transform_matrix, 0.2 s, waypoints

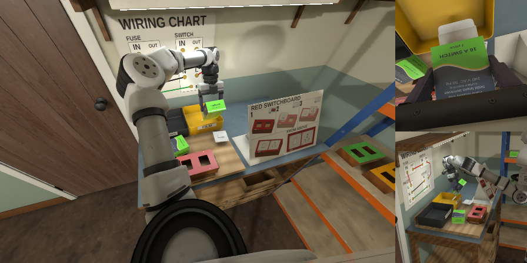R 773 -140 194, -29 -4 -96, 17 -99 -1, 87. Base. Camera 248 -9 600, 67 -8 -74, -12 -99 0
matrix: 0.943 0.169 -0.286 0.773 0.163 -0.986 -0.044 -0.140 -0.289 -0.005 -0.957 0.194; gripper: 0.087
base: 0.000 0.000 0.000

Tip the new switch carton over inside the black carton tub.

matrix: 0.983 0.170 -0.066 0.757 0.170 -0.985 -0.010 -0.142 -0.067 -0.002 -0.998 0.201; gripper: 0.081
